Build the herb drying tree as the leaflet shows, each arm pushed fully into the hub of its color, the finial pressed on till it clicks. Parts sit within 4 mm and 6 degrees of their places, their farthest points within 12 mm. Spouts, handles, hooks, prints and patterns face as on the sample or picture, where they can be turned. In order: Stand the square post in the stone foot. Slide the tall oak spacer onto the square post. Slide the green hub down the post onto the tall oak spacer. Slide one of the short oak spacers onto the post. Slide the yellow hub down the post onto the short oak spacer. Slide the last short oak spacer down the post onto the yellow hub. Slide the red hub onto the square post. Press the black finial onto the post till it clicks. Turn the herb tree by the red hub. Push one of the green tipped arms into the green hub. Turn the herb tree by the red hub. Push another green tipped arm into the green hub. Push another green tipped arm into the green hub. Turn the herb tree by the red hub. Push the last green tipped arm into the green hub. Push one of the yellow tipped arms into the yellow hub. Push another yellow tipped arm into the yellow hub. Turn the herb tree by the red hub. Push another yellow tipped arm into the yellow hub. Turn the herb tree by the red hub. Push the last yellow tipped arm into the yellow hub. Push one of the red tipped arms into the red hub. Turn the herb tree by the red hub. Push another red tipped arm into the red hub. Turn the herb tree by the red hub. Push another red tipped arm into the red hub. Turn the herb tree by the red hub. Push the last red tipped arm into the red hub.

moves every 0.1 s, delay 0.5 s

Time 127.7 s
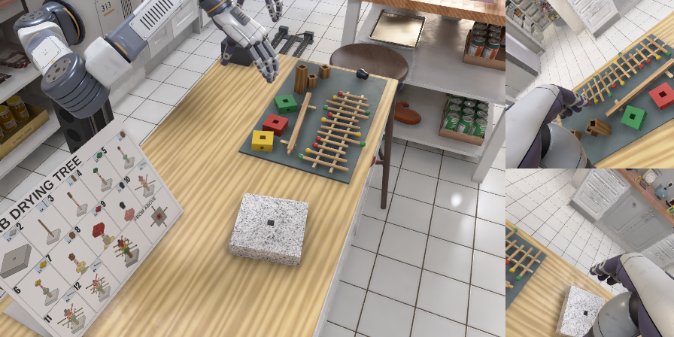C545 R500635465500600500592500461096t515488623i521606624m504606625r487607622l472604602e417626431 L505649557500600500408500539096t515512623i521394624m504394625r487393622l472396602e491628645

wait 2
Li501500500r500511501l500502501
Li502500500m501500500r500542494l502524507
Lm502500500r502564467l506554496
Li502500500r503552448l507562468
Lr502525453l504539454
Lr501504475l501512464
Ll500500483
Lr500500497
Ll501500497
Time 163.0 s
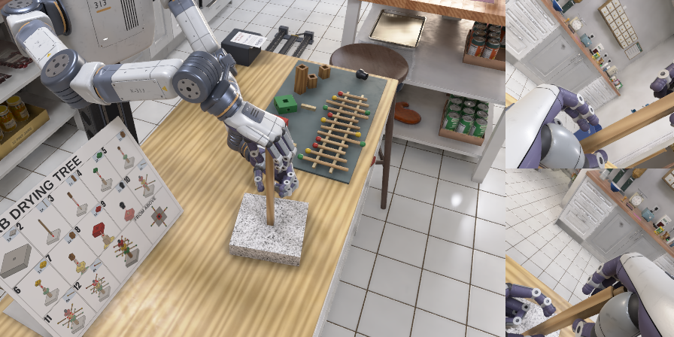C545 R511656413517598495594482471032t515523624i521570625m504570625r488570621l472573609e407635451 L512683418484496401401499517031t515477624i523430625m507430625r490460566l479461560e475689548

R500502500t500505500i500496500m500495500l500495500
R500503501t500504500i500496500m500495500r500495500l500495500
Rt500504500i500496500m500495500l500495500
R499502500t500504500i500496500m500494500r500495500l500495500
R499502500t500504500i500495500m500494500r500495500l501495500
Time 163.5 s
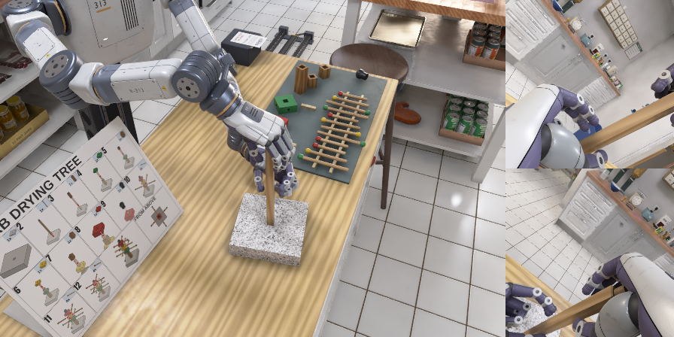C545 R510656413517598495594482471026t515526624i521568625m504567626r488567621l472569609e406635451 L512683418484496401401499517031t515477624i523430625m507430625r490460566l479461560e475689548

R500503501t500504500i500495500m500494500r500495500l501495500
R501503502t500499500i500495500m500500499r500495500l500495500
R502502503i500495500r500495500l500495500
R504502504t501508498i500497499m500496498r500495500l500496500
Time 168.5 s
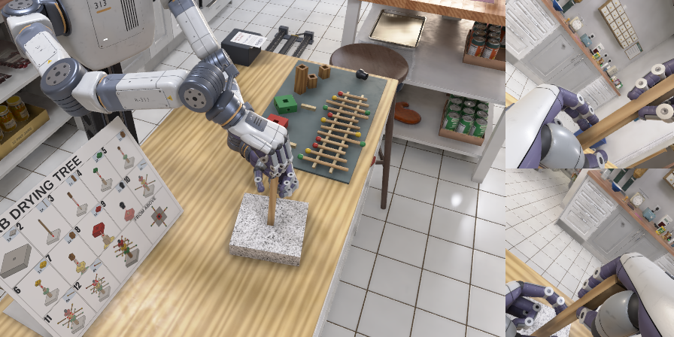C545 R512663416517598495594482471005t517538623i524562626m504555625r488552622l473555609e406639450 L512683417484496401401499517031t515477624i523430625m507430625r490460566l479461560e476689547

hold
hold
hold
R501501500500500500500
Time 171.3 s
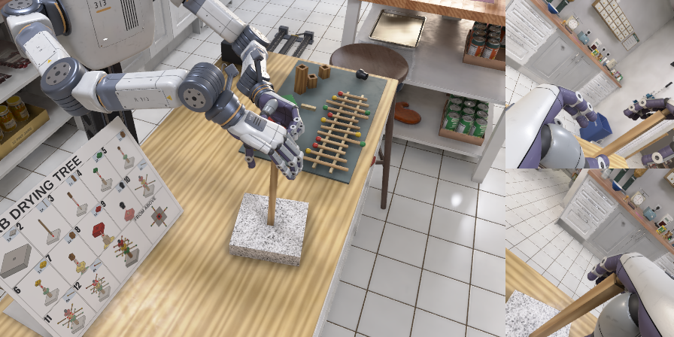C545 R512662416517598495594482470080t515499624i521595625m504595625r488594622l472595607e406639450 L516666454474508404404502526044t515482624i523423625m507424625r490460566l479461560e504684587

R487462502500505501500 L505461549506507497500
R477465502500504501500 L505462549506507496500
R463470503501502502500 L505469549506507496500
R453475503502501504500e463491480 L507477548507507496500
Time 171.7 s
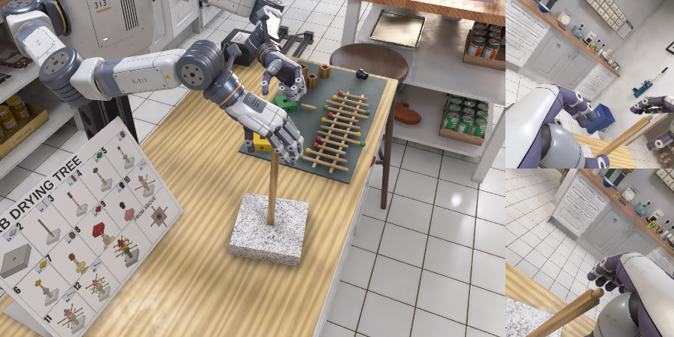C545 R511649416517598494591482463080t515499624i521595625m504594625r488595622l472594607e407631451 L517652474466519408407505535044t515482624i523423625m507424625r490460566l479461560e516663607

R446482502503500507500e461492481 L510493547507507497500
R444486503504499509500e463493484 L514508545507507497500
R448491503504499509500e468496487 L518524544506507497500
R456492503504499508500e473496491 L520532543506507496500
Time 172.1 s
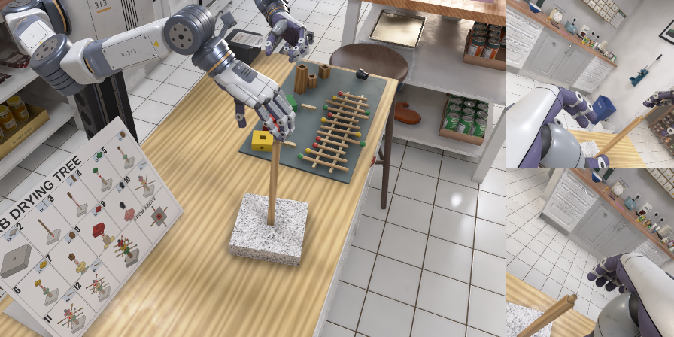C545 R503635417515599493589483458080t515499624i521595625m504594625r488595622l472594607e401625449 L519638494459528413410506544044t515482624i523423625m507424625r490460566l479461560e516644627

R468496502504499507500 L519538543506507496500
R479497501503499505500 L519538542507507496500
R490499501 L519538542507507496500
L520537543507507496500
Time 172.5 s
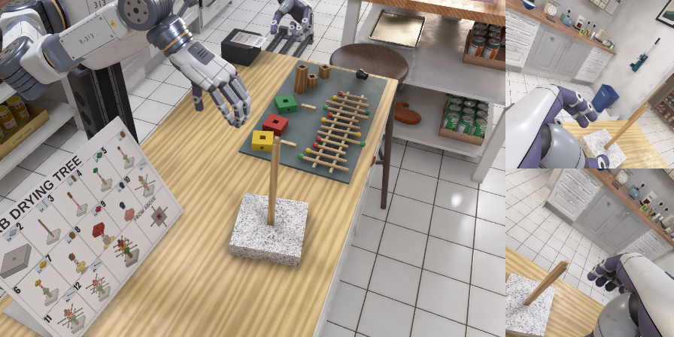C545 R481628418506600497590493457080t515499624i521595625m504594625r488595622l472594607e386623442 L524640512454538420415505552044t515482624i523423625m507424625r490460566l479461560e509638644

R500500500 L520538543506507496500
L520538543506507496500
L519538543507507496500
L519537543507507496500
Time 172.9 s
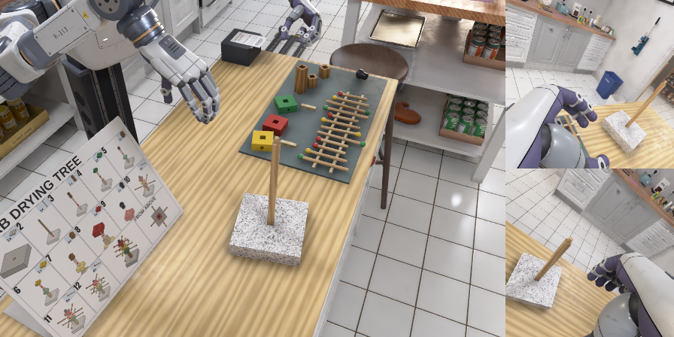C545 R471627419499600500591501458080t515499624i521595625m504594625r488595622l472594607e381622440 L532655530449547428420505560044t515482624i523423625m507424625r490460566l479461560e502640654

L519537541506507496500
L517537539506506497500
L514535532505505497500
L509529523504504498500
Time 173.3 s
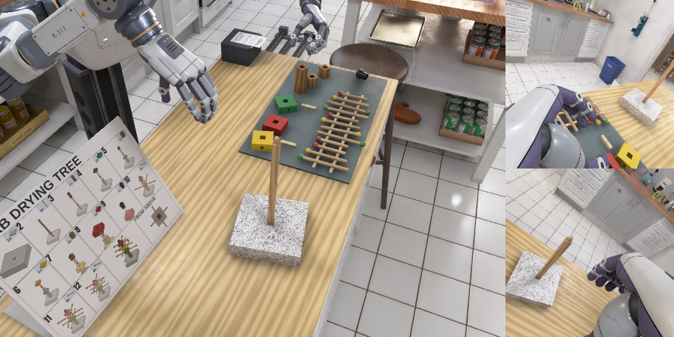C545 R471627419499600501591501458080t515499624i521595625m504594625r488595622l472594607e381622440 L539670547445555437426503567044t515482624i523423625m507424625r490460566l479461560e498640659

L504521512503503498500
L501513505
L500506501
L500502501
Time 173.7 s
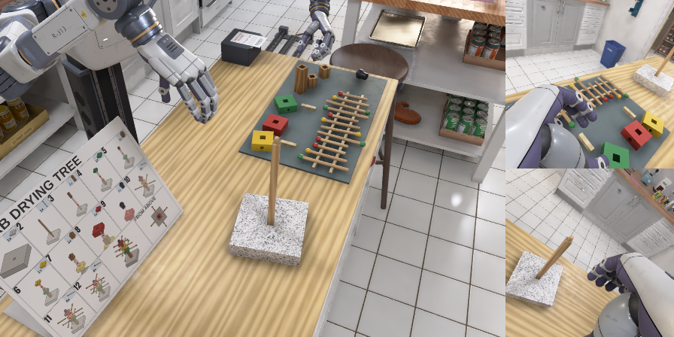C545 R471627419499600501591501458080t515499624i521595625m504594625r488595622l472594607e381622440 L546685563443562446432501573044t515482624i523423625m507424625r490460566l479461560e497640660

hold
hold
hold
L499503499
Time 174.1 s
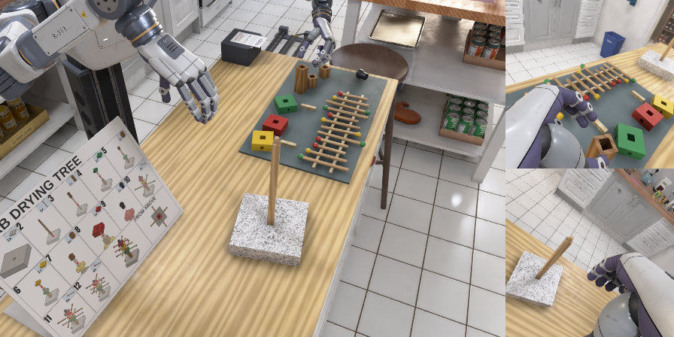C545 R471627419499600501591501458080t515499624i521595625m504594625r488595622l472594607e381622440 L547691566443564449434500575044t515482624i523423625m507424625r490460566l479461560e498641659

L498506498
L496511497500500501500
L494514496
L493519495
L493520495
L493519495
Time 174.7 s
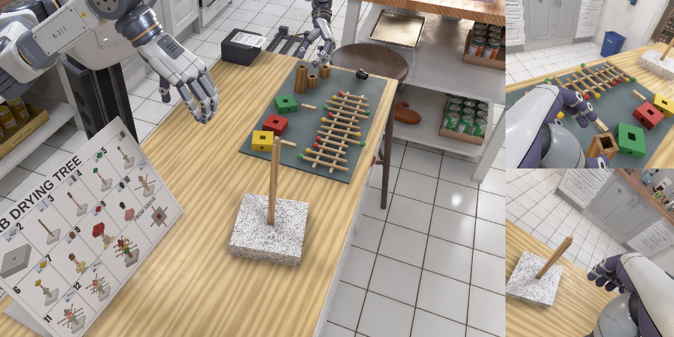C545 R471627419499600501591501458080t515499624i521595625m504594625r488595622l472594607e381622440 L547691566443565449433500575044t515482624i523423625m507424625r490460566l479461560e498641659

L494516495t500494500i500504500m500505500
L495512496
L497508497i500504500m500505500
Lt500496500i500504500m500505500
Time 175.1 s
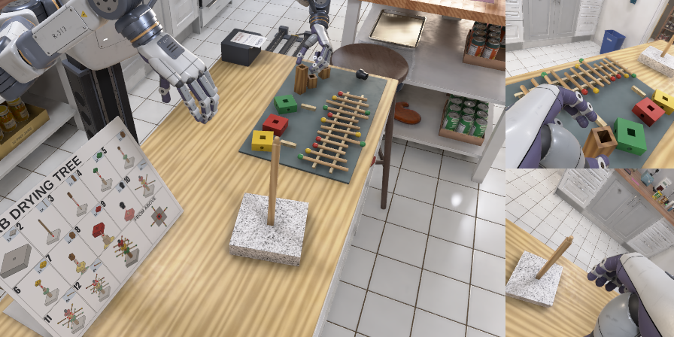C545 R471627419499600501591501458080t515499624i521595625m504594625r488595622l472594607e381622440 L545697565443564449433500575044t515482624i523423625m507424625r490460566l479461560e498642658

Lt500496500i500504500m500505500
Li500504500m500505500
Lt499496500i500504500m500505500
Lt499501500i500504500m499500500
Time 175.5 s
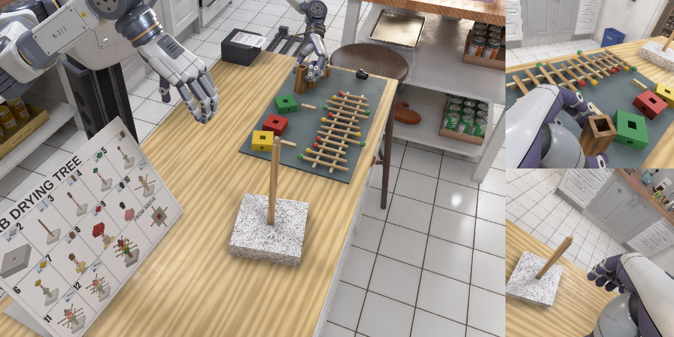C545 R471627419499600501591501458080t515499624i521595625m504594625r488595622l472594607e381622440 L543704563442564449434500575035t515478624i523427625m507428625r490460566l479461560e499644657

L500499500i500504500
L500496500i500504500
L500492499t501492499i500501500m500504499
L500486499t502486497i500502499m500507498r500500497l500500498
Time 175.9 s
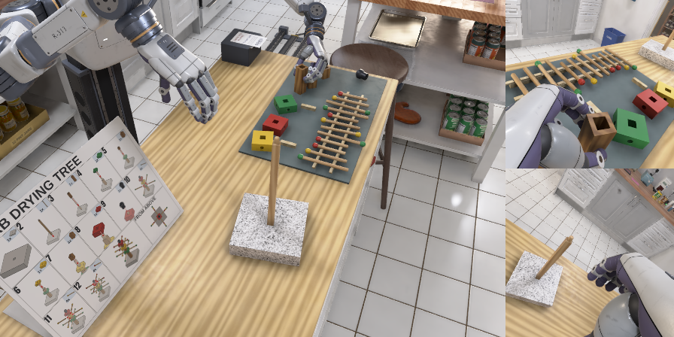C545 R471627419499600501591501458080t515499624i521595625m504594625r488595622l472594607e381622440 L542704563442564449434500575027t516475625i523431625m507433625r490460566l479461560e499644657

L499481493500499500500t502482495i499504498m500508497
L497476485500498500500t501484496i499506498r500500497l501500497
L494474473500496500500i499507498m500508497r500500497l501499497
L492474462500495500500
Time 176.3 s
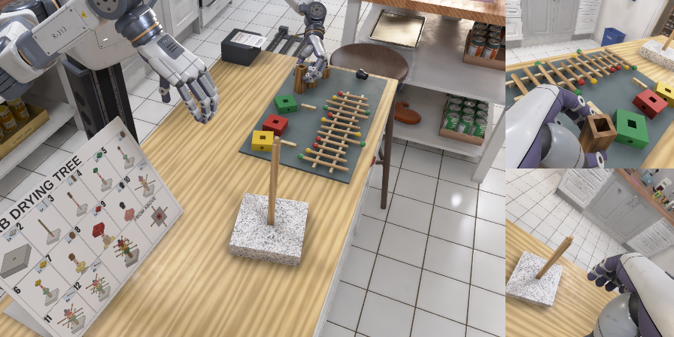C545 R471627419499600501591501458080t515499624i521595625m504594625r488595622l472594607e381622440 L542703563443564449433500575027t514476625i524435625m506433625r490460566l479461560e499644657

L490474453500494500500r500500497l500500498e510500490
L490473449500493500500r500500497l500500498e513500484
L490473448500493500500
L489475448500493501500r500499497l500499498
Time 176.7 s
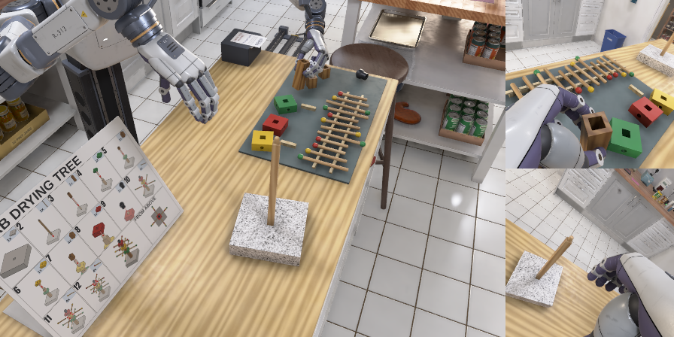C545 R471627419499600501591501458080t515499624i521595625m504594625r488595622l472594607e381622440 L542696559443564448432500573024t516473624i523433625m506434625r490460563l479461557e499642658

L489474447499493501500
L489474448500493500500
L490474448500492500500r500499499l500499498
L489474448500492500500e519491462
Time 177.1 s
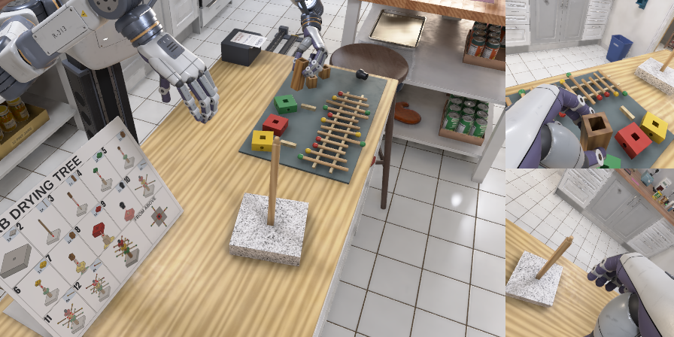C545 R471627419499600501591501458080t515499624i521595625m504594625r488595622l472594607e381622440 L538685541448564444426499567024t516473624i523434625m506434625r490460559l479460554e503643652

L489474448500492500500e518489458
L489474447500493500500r500499499e516489457
L490474447500493501500e514489453
L490474447500493501500e512490449
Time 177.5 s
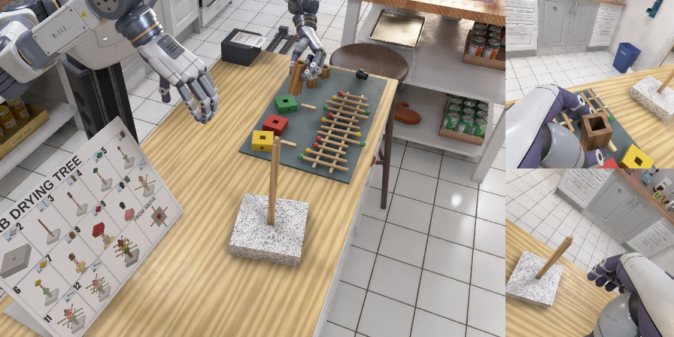C545 R471627419499600501591501458080t515499624i521595625m504594625r488595622l472594607e381622440 L534675520453564439421499561024t516473624i523434625m506434625r490459557l478459552e510642640

L490473448500492500500e509491447
R500500500 L489473448500492500500e506491446
Re500501500 L489474448499492500500e502487446
L489475447499493500500
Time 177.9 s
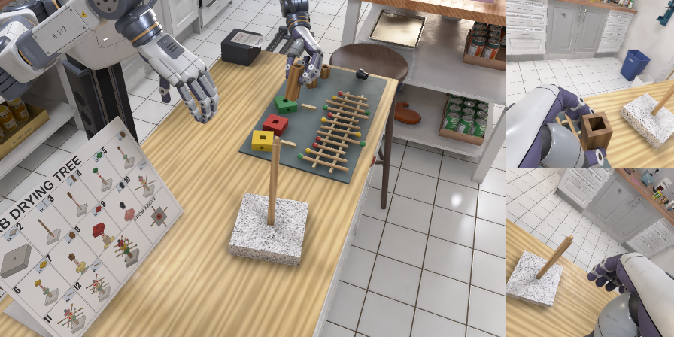C545 R471627419499600501591501458080t515499624i521595625m504594625r488595622l472594607e381622440 L530665499459564435415499553024t516473624i523434625m506434625r490458556l478458551e517638623

L489475447500493500500
L489472447500493500500
L489473448500493500500e485481442
L489474448500493500500e480480442
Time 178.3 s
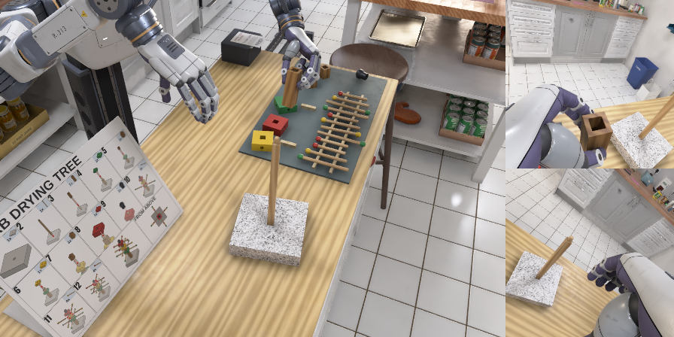C545 R472627419499600501591501458080t515499624i521595625m504594625r488595622l472594607e381621440 L526654478465564431410498544024t516473624i523434625m506434625r490458556l478458551e519634602

L489474448500492500500e475480444
L489474448500492500500
L489475448500493500500
L490476450500493500500
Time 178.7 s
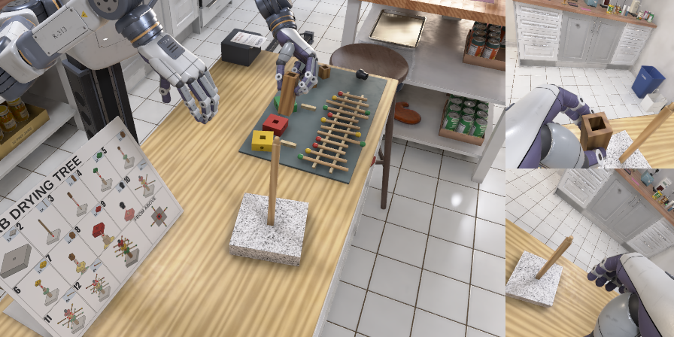C545 R472627419499600501591501458080t515499624i521595625m504594625r488595622l472594607e381622440 L522644457472564428406498535024t516473624i523434625m506434625r490458556l478458551e516628579

L491481456499494499500
L493487464499495499500
L495495476
L498500487500498500500
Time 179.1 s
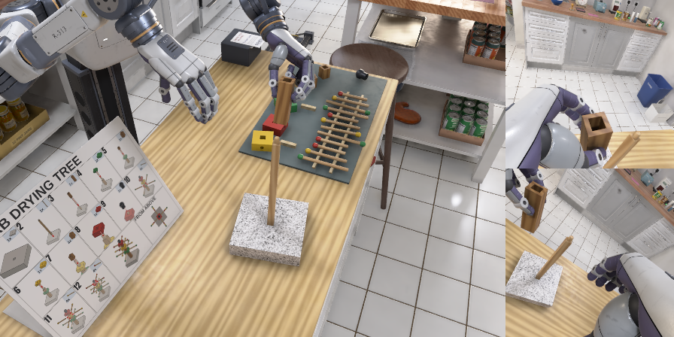C545 R472627419499600501591501458080t515499624i521595625m504594625r488595622l472594607e381622440 L518634436479564426403498526024t516473624i523434625m506434625r490458556l478458551e504621557

L500502496
hold
hold
hold
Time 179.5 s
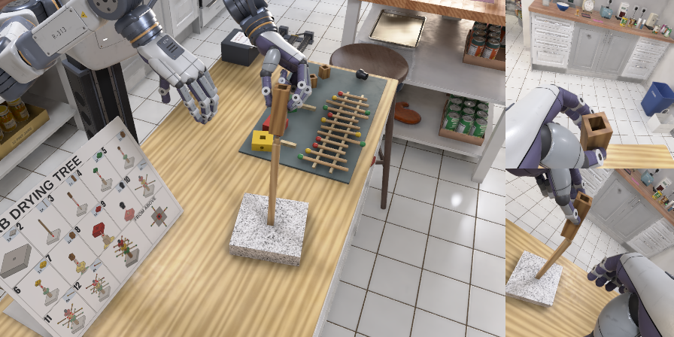C545 R471627419499600501591501458080t515499624i521595625m504594625r488595622l472594607e381622440 L514627419484564425402498519024t516473624i523434625m506434625r490458556l478458551e489618540

hold
L500500499502499499500
L500500499504499499500
L499499498507499498500
